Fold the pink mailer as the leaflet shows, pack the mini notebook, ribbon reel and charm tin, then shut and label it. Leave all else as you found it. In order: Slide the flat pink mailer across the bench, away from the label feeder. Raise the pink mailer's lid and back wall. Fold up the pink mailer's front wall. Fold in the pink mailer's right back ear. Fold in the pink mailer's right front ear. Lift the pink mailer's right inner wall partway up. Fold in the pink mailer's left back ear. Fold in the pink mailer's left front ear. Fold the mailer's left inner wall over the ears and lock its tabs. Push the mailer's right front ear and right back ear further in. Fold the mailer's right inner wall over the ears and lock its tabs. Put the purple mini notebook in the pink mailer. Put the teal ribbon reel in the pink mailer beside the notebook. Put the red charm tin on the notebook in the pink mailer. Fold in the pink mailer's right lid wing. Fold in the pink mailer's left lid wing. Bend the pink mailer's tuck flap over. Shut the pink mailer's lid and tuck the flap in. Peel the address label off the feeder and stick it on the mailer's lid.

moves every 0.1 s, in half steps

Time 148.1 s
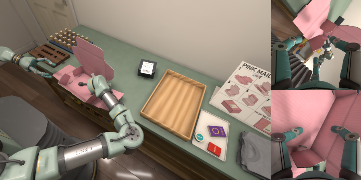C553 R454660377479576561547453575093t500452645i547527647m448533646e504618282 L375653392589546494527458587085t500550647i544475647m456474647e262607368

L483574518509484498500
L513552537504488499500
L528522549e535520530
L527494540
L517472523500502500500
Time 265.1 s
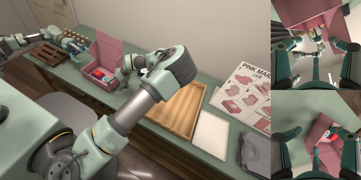C553 R483650377463590525426455550084t500450646i543525647m457525646e533556312 L428631414583528452545514588085t500551647i544474647m456475647e331609391

hold
Ri501490501
L497494505503500505500t500509500i508496500m493495500
L487484517507502514500
L482474530516506527500m494496500
Rm490489501 L481464540527510540500
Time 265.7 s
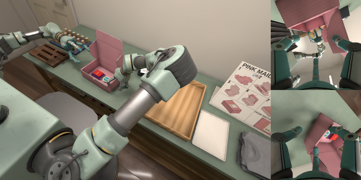C553 R483650377463590525426456550084t500450646i543525646m457525646e533556312 L426630416581535453546514588101t500559647i551471647m450471647e331607392

L487458548534512550500
Ri502490501 L494454554542514561500
L501450558544516568500
L509446560547516572500
L515444560549516573500
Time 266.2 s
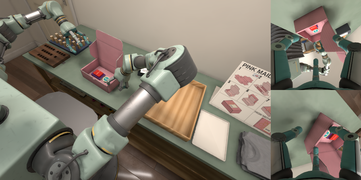C553 R483650377463590525426456550084t500450646i543525647m457525647e533556312 L424623426554574460550510586102t500559647i551471647m449470647e345590399

L521444559549516573500
L530444558547516571500
Rm489489500 L539444556545516566500
L551448542540514558500
L562456523533510548500
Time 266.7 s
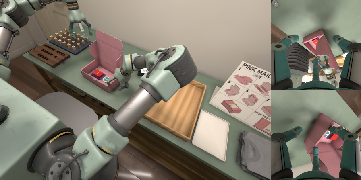C553 R483650377463590525426455550084t500450646i543525647m457525647e533556312 L427614437515597481555508583102t500559647i551471647m449470647e373567400

L576470495524508533500
Ri503490500 L590486466
L600500444
Ri503490501 L605508431
Rm489489501 L606514427
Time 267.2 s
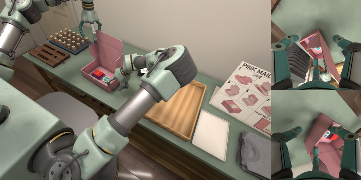C553 R483650377463590525426455550084t500450646i543525646m457525646e532556312 L445610433496600494557508582102t500559647i551471647m449470647e391562397

L606518429
L598524435
Rm488489501 L585526444
Ri504490501 L566530462
L544534483
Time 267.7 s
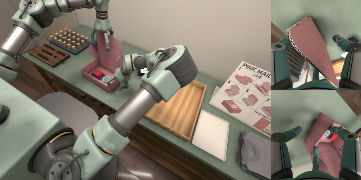C553 R483650376463589525426455550084t500450646i543525647m457526647e532556312 L464614420495600494557508582102t500559647i551471647m449470647e403564395

L523536498
L506532500
L496526493
L486518482
Rm487488500 L480514474
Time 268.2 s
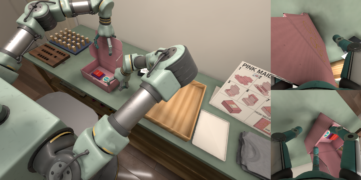C553 R483650377463589525426455550084t500450646i543525647m457525647e532556312 L466620419496600494557508582102t500559647i551471647m449470647e404568396

L475514469
L475518469
L479526472
Ri505491501 L481534476
L486542482
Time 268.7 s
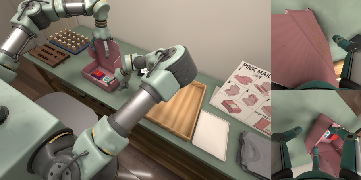C553 R483650376463590525426455550084t500450646i543525647m456525647e532556313 L462620413497600494557506582102t500559647i551471647m449470647e397568398

Ri506491500 L490548491507500498500
L496550501524500486500
Ri507491500 L501556511543500472500
Ri508491501m489489500 L509566521557500463500
L517570529563500457500
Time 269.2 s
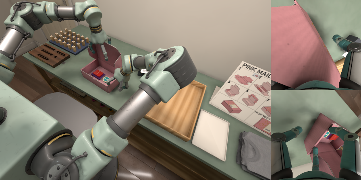C553 R483650376463590525426456550084t500450646i542525646m455525647e532556313 L461625413510598515556482581102t500559647i551471647m449470647e386572401

L524550535566500453500
Ri508491501m488489500 L523526531562500452500
L521514524554502459500
L516506519540502467500
L511504511524502479500
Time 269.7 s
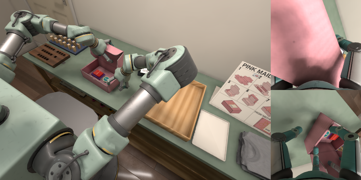C553 R483650377463590525426455550084t500450646i544525646m457525646e533556312 L466631420535578551545438564103t500560647i551471647m449470647e377582404

Rm487489500 L500498500503500497500
Rm486489500 L489492487477500517500
L481474476456500532500
L479454472442500540500
L481428472434500545500
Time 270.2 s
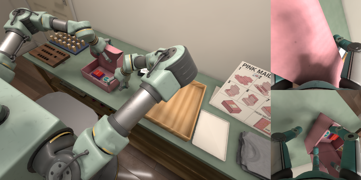C553 R483650377463590525426455550084t500450646i544525646m457525646e533556312 L464628417526588540550452572103t500560647i551471647m449470647e379577403

Ri507492501 L486400476429500547500
L491384479437502541500
Rm485489500 L495382480456502526500
L498388485476502512500
L499394496488500505500
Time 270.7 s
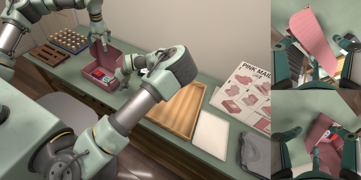C553 R483650377463589525426455550084t500450646i544525646m457525646e532556312 L461608412503600505557494582103t500560647i551471647m449470647e391560396

L506402510493500504500
L518414525495500505500
Ri508492501m485490500 L528436536
L533462546497500503500
L530484543
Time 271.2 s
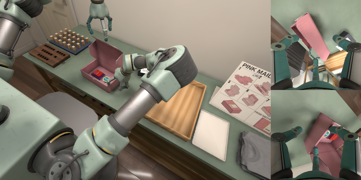C553 R483650377463590525426455550085t500450646i544525646m456525646e533556312 L464593416501600501557499582103t500560647i551471647m449470647e401551389

hold
hold
L501500504500500500500
Rm487489501
L499500502
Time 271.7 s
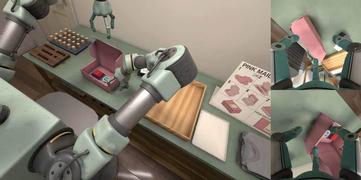C553 R483650377463590525426455550086t500450646i544525646m455526646e533556312 L466592420500600500557500582103t500560647i551471647m449470647e407551387

hold
Rm488489500
Rm488489500
L501518504495500505500t500490500i493504500m507504500
L504552509485498510500t500486500i489506500m510506500
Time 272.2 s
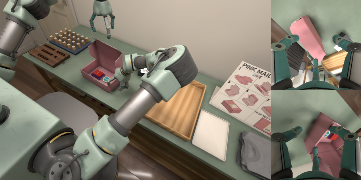C553 R483650377463590525426455550085t500450646i544525647m455525647e532556312 L466593420500600500557500582099t500557647i550471647m450471647e407551387

L499568504482496512500i490506500m510506500
Rm489489500 L490562489485498509500i490506500m510506500
L480542474t500497500i496502500m504502500
Ri507492501 L474532466498500501500t500496500i496502500m504503500
L471532461t500495500i496502500m504502500
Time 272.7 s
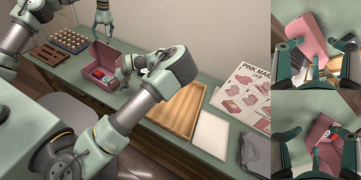C553 R484650377463589525426455550086t500450646i544525647m455525647e532556312 L465603418495599491555510583073t500545647i538478647m461478647e407557390

Rm489489500 L473540462t500497499i496502499m504503499
L473546462t500489497i485508496m515508496
Rm490489500 L475548462t500482495i477513492m523513492
L471552459t500501501i503498501m497498501
L467556454i512493504m488492504
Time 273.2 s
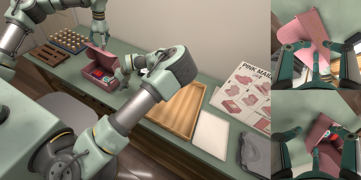C553 R484650377463589525426455550086t500450646i544525647m455526647e533556312 L459611410494600492555510583035t500530644i521488642m479488642e396561395

L468550456i519489506m481489506
L478540467i517490504m483489504
Rm491490500 Li517486505m483486505
Li515487503m484487503
Li508494501m491494501
